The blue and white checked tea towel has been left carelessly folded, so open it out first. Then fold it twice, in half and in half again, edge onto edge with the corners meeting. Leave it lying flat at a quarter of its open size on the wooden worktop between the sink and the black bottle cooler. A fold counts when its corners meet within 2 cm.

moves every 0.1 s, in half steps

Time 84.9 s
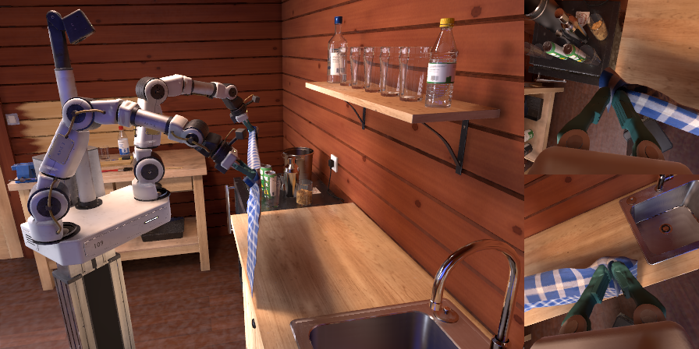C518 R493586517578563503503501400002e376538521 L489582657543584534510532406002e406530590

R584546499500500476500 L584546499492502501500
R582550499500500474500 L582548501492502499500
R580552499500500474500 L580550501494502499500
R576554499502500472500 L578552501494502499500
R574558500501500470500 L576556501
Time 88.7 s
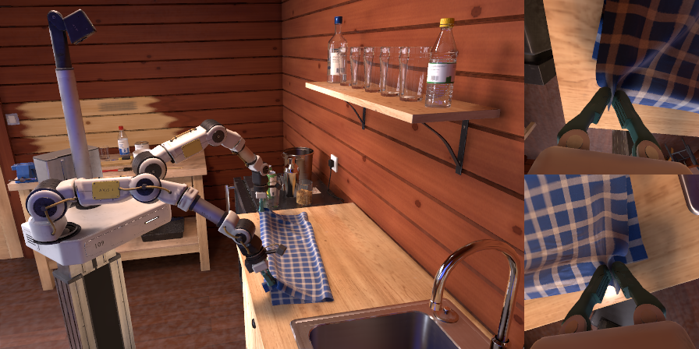C518 R502676517541591501503500400002e410594522 L495675658500600500503500400002e450573616

hold
hold
L496496498
hold
hold
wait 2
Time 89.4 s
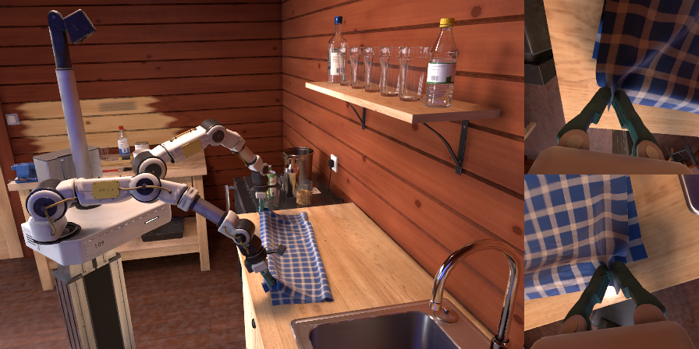C518 R502676517541591501503500400002e410594522 L495675658500600501503501400002e450573616

R502488500500500496500 L504490500500500498500
R510476499499500492500 L512478499502500496500
R524460496501500484500 L524460498503500494500
R534446495500500476500 L532444497505500490500
R544430494499500470500 L544430496507500487500
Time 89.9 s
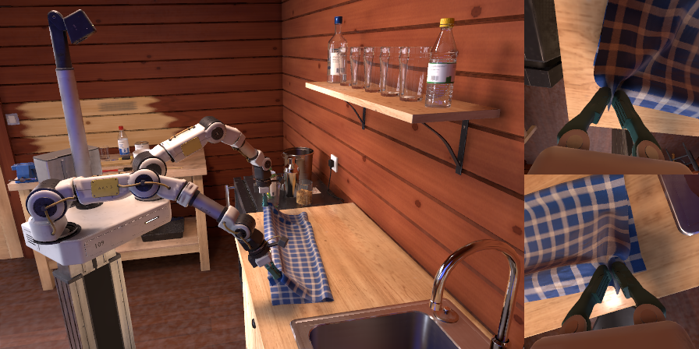C518 R506669517549587502503500400002e410590522 L500669657504600503503502400002e449570614

R550420494499500466500 L550420494509500485500
R552416493501500464500 L554414493509500483500
R550416494501500464500 L552410493509500483500
R546418494499500466500 L548410494509500483500
R543418492499502468500 L544410494508502481500
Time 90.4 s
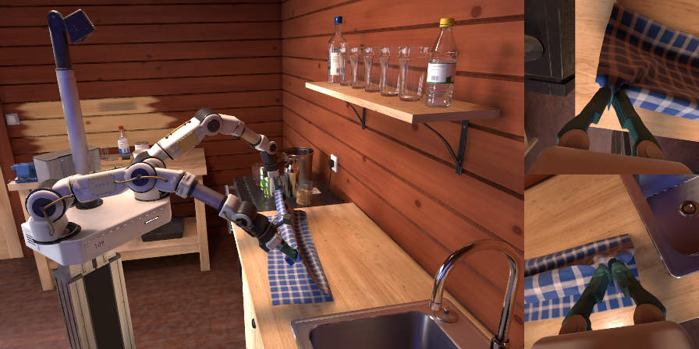C518 R520648516574568502503500400002e409584519 L514646656519598511504510401002e447561609

R539424493500502472500 L540416495509500483500
R534434495500500476500 L532428497509500485500
R522452496498500482500 L524446498507500489500
R514468497499500486500 L514464497503500492500
R504482498 L504482500
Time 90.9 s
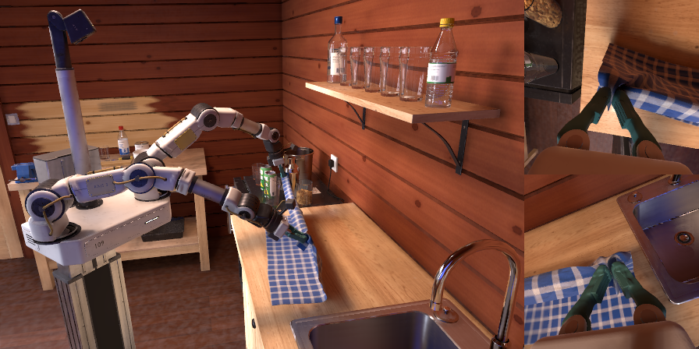C518 R528636515584555501502499400002e409583517 L521633655528595516505515401002e445556606

L498492500
hold
hold
hold
hold
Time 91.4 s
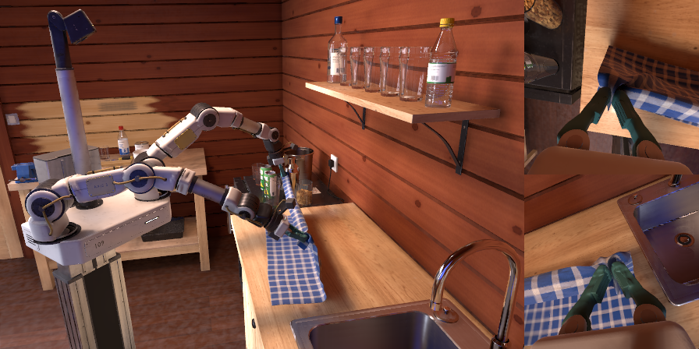C518 R528635515584555501502499400002e409583517 L521633655528595516505515401002e444556606

hold
R494498499
hold
R494498499
hold
hold
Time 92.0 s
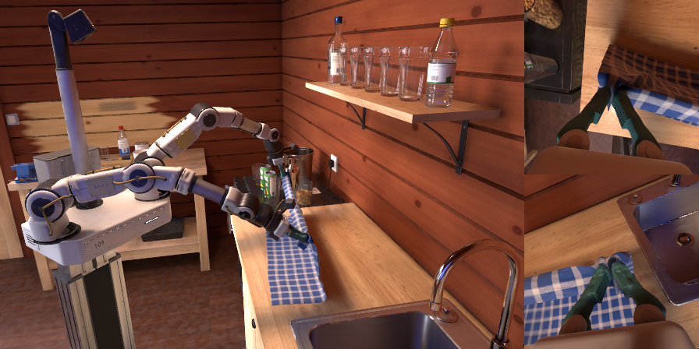C518 R528635515584555501502499400002e409583517 L521633655528595515505515401002e445556606

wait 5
L498498500
R494506499e501514506 L498506500e504514500
R494520499e501528506 L496520500e502526500
R496536498e500544504 L496536498e502540500
R496548498e502552500 L496548498e504550502
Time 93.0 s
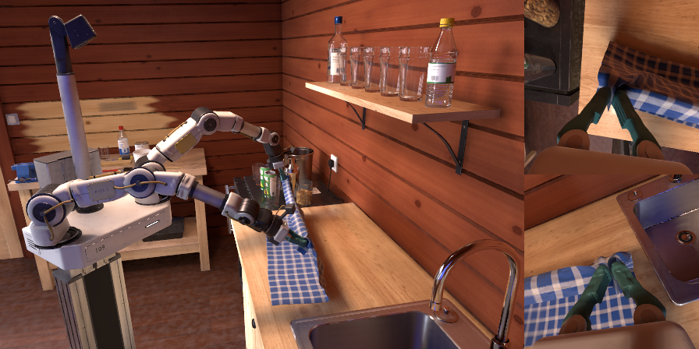C518 R528641515584555501502499400002e409587517 L521638655528595515505515401002e445560605

R496552498e502554500 L498552500e504552502
R494548499e502550500 L496546500e504550504
R496540498e500546502 L496540500e502546502
R494538499e500546502 L496538500e502546502
R494538499e500546502 L496538500e502546502
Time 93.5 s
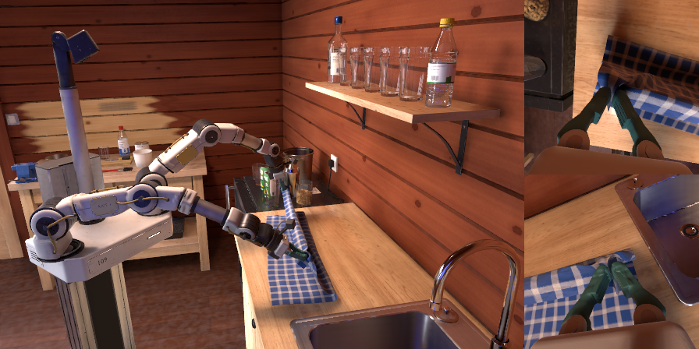C518 R527653515584555501502499400002e409598517 L521650655528595515505515401002e445571606

R494540499e500546502 L496538500e502548500
R496542498e500550502 L496540498e502548500
R496542498e500550502 L498542498e502550500
R496532498e500544504 L498534498e500546500
R496516498e498530504 L496518500e500534500
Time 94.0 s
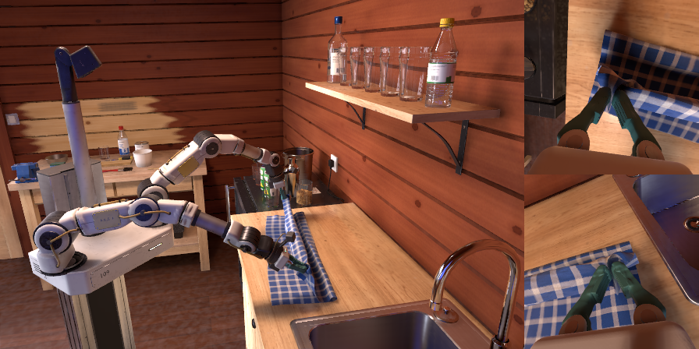C518 R528663515584555501502499400002e409609517 L521660655528595515505515401002e445582606

hold
hold
hold
hold
hold
hold
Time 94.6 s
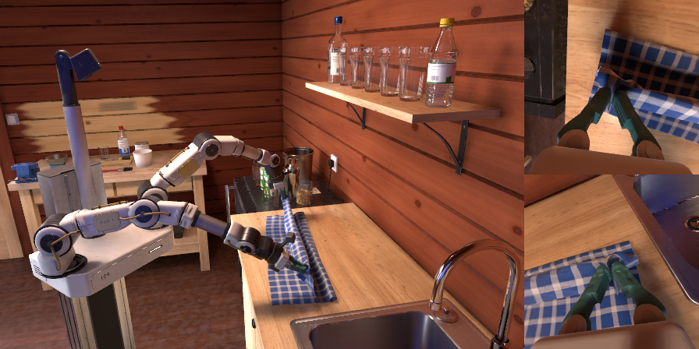C518 R528663515584555501502499400002e409610517 L521660655528595515505515401002e445583605

hold
hold
R492504499500500504500 L496504500
R488510499501500508500 L496512500500502502500
R484518499501502516500 L492526499498502504500
R478524500502502526500 L488534499499502506500
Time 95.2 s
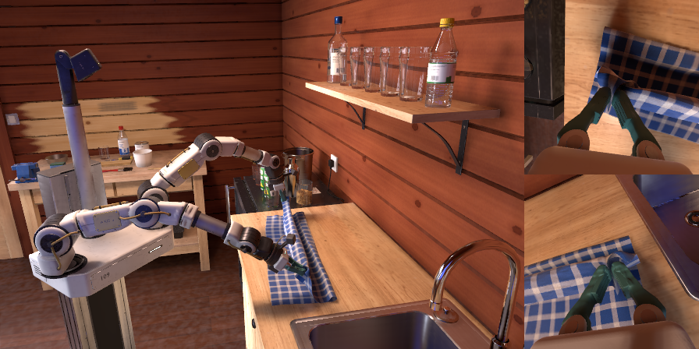C518 R526665515581559502502500400002e409611518 L521663655527595515504514401002e445585606

R472534500501502534500 L482544500497502508500
R466540501501502538500 L478546500497502510500
R466538499501500536500 L474544500497502510500
R468532499501500532500 L472536498497500508500
R472524500500500524500 L478524498497500506500
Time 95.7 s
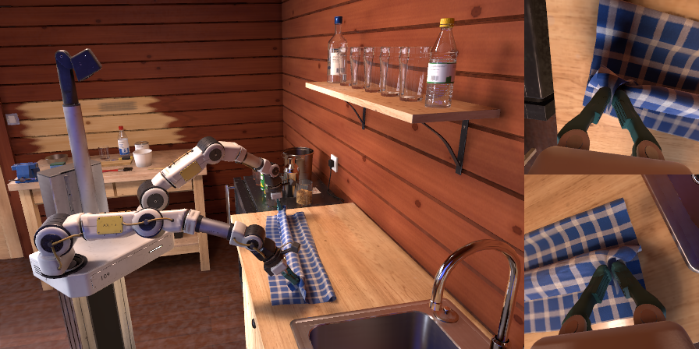C518 R520674515561580501501501400002e411622516 L516674655520597512501512401002e447588608

R476516498499500514500e501558470 L484514499
R484506499501500506500e500534482 L490506501
R490502499500500502500e499516492
R492498499
hold
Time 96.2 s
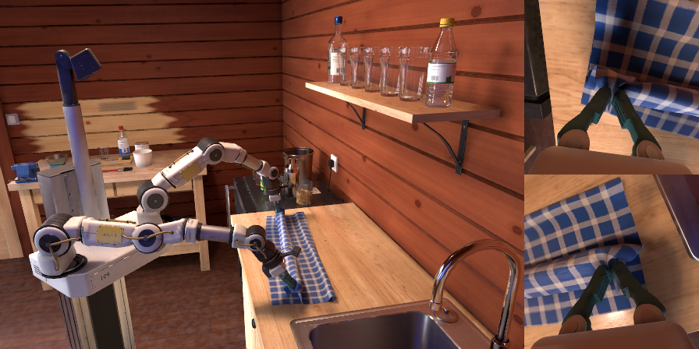C518 R518676515555584501500501400002e411630512 L514676655518598511501511401002e447589608

hold
hold
hold
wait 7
R498490500500500496500 L500488498
R504480500499500492500 L506478497502500498500
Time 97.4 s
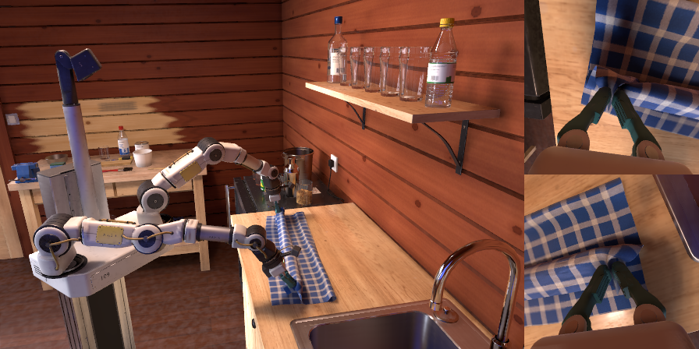C518 R518676515555583501500501400002e410630511 L514676655518598511501511401002e447589608

R510466497499500488500e504444524 L514464499503500494500
R510460497501500484500 L518454498503500492500
R510446501500500480500 L526442498505500490500
R516434499498500474500 L532428497507500485500
R524424496499500468500 L538418495509500483500
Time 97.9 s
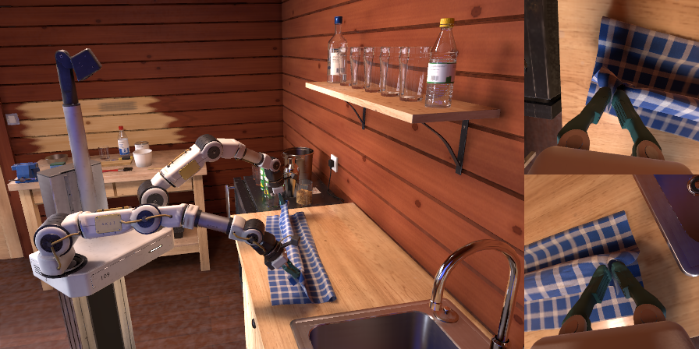C518 R522667515565576501501501400002e410614517 L519666655524596514502514401002e446585606

R526424496499500466500 L540416497507500483500
R528428498501500464500 L544420496506500481500
R528430500501500462500 L546424498508502481500
R530432499500500460500 L548428498508502479500
R530434499499500460500 L546430500508500479500
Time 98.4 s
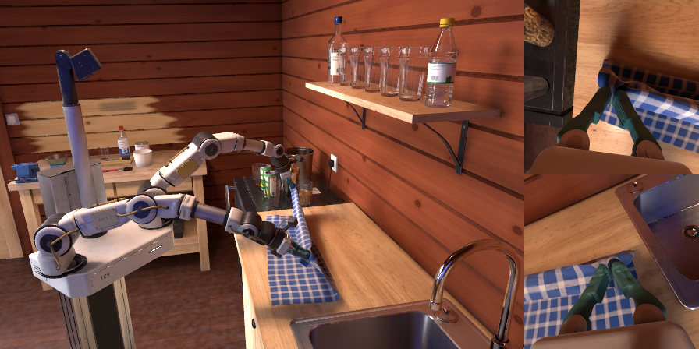C518 R530648515586551502501501400002e408606516 L532645654539590520504520402002e445583604

R526446498499500464500 L540442500507500483500
R518464498500500472500 L530462499505500488500
R508488497501500484500 L518492498501500494500
R498512498502500496500 L504520500500500500500
R490536499501500508500 L490540501497500506500
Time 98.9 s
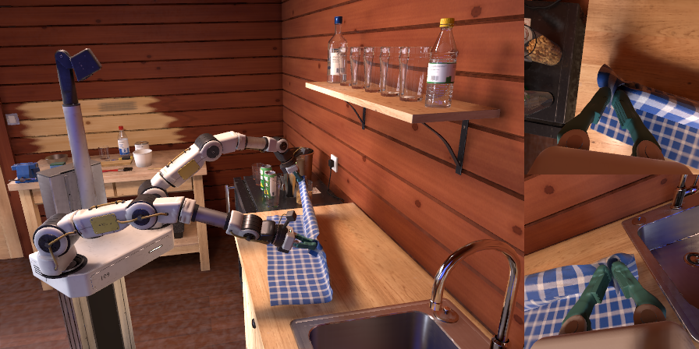C518 R535642514594534502502501400002e409608512 L539639654546586523506523403002e446585604

R482550500499500516500 L478556500495500510500
R474558500500500524500 L466566499493500515500
R466560499499500530500 L456568500493500517500
R460564500499500534500 L448568501494500519500
R454566498499502536500 L440570501494500521500
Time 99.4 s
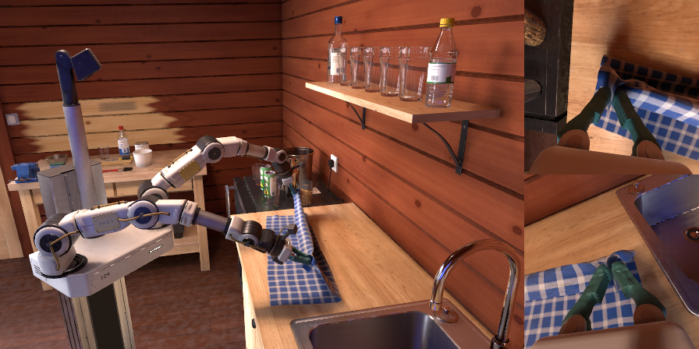C518 R530656514585552502502501400002e409610516 L531655654536592518504518402002e447587605

R450566500499502538500 L436570500492498521500
R448564499500500540500 L432568500492498521500
R450558500500500540500 L434562500492500519500
R454550498499500534500 L440552499493500517500
R462538499500500526500 L452540498493500513500
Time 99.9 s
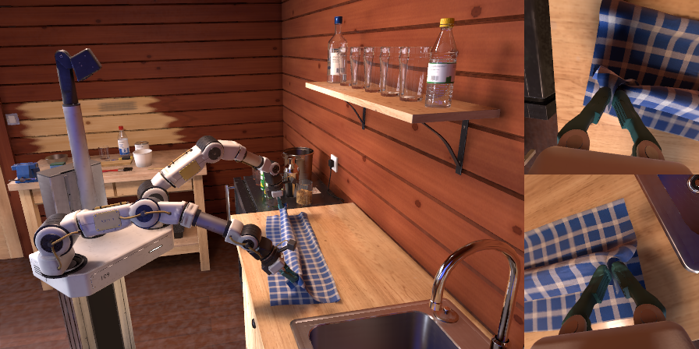C518 R519672514565576501501500400002e409612518 L516672654521597512502512401002e447587607

R470528499500500518500 L464528499495500510500
R480516500501500512500 L478516500
hold
hold
hold
L496496500
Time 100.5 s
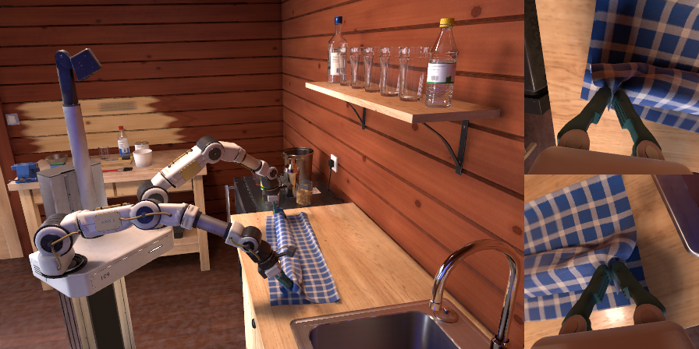C518 R515676514557582501501501400002e409613518 L512676654516598510501510400002e447588608

hold
R498496500
hold
hold
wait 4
R492496499 L492498499498500502500
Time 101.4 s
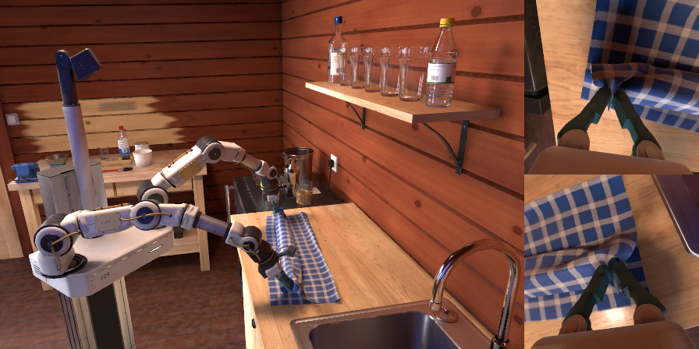C518 R515676514557582501501501400002e409613518 L512676654516598510501510400002e447588608

R486498499498500502500 L484498499496500502500
R478498498499500506500 L474500500494500505500
R472500498499500508500 L468500501495500507500
R472498496499500508500 L466500499493500507500
R470498497499500508500 L464500499493500507500
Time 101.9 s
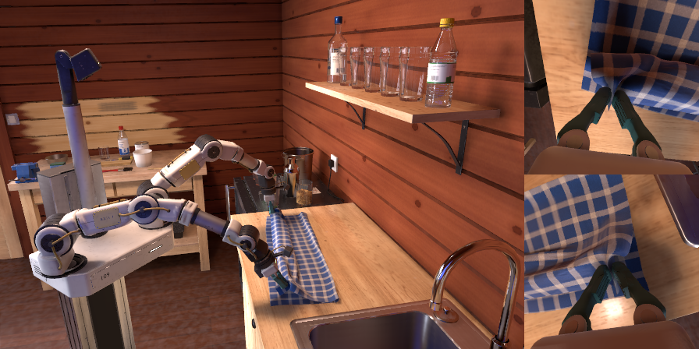C518 R511676514554584500501500400002e408608519 L506676655512599506501506400002e445586609

R470498497499500508500e493482513 L464500499493502507500
R472500496501500508500 L466502499493502507500
R480506498501500506500 L476508500495500507500
R488512499 L486514499496500504500
R498518502498500502500 L500518496498500502500
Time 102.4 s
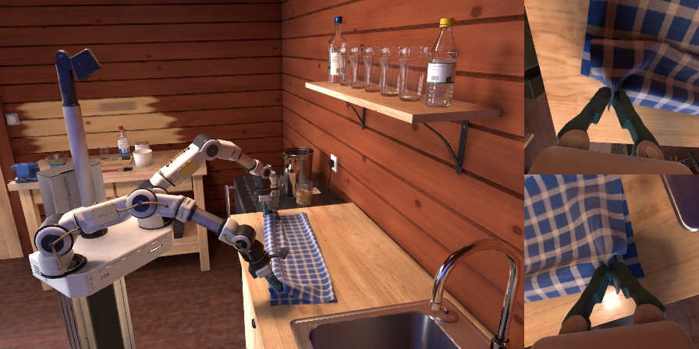C518 R506678514549587500501500400002e407605521 L500678654507600500500500400002e444586611

R505522506 L507522491
R507524509 L513524489
R507522511 L513522489
R507518509 L509516489
R503514506 L505512492
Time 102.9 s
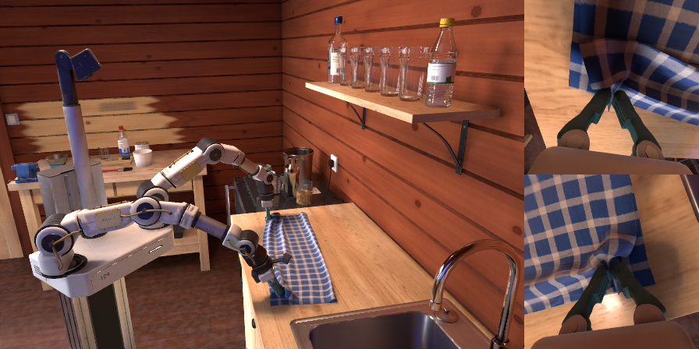C518 R508683516548588500501499400002e409612521 L503684652506600500500500400002e447590611

R500508500 L502508496
R498504498 L500506500
hold
hold
hold
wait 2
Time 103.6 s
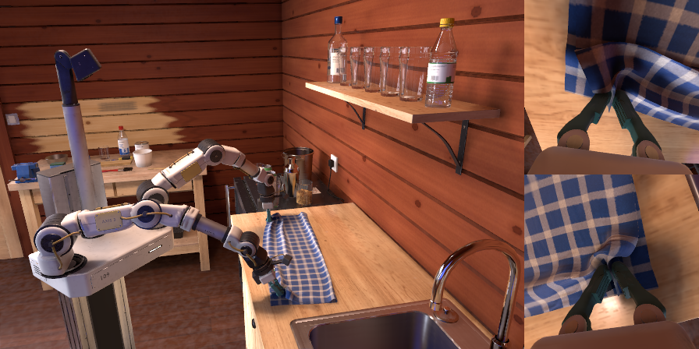C518 R509684516549587500501500400002e409614521 L504686652507600500500500400002e447591611

R496494500500502500500
R494486501
R488482499
R480482498
R474488498
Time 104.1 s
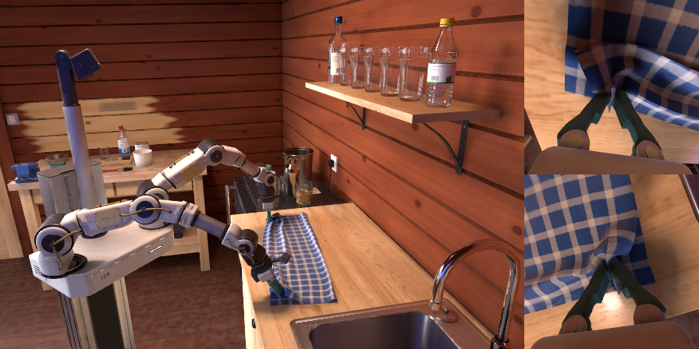C518 R507682516549587500500500400002e408609522 L504686652507600500500500400002e447591611

R476496498
R484506501
R494514503
R500516502
R502512500
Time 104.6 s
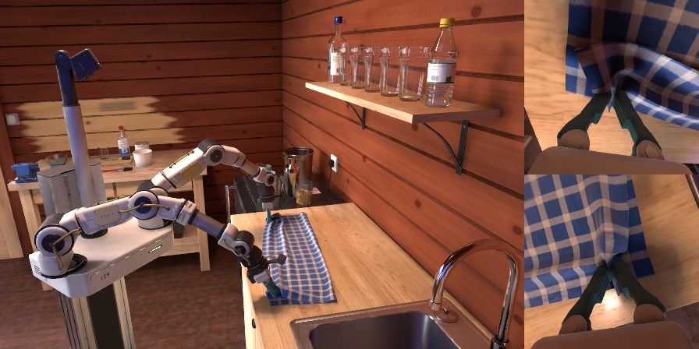C518 R505684516548588500500499400002e408607522 L504686652507600500500500400002e447591611

R500504500
hold
hold
R498502498502500500500 L498496504
L497496510
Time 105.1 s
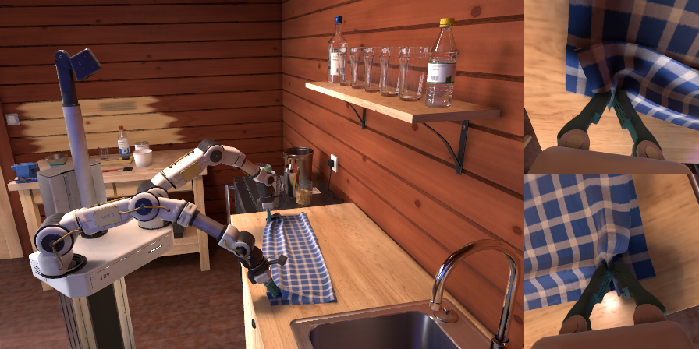C518 R505684516548587500500500400002e408608522 L504686652507600500500500400002e447591611

L497496516
R498502496 L497498516
hold
R498502496500500500511 L496502504500500500512
R497502490 L498500504
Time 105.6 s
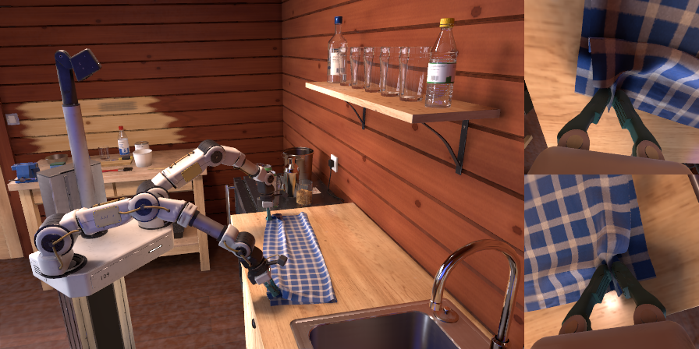C518 R505684516548587501500501400002e408608522 L504686655507600500500500400002e447593613

R497502486500500500518 L497498510500500500520
R497502484 L497496512
R497498488500500498510 L497498510500500500508
R497498490 L499498510
R497500490500500500506 L499498510500500500507
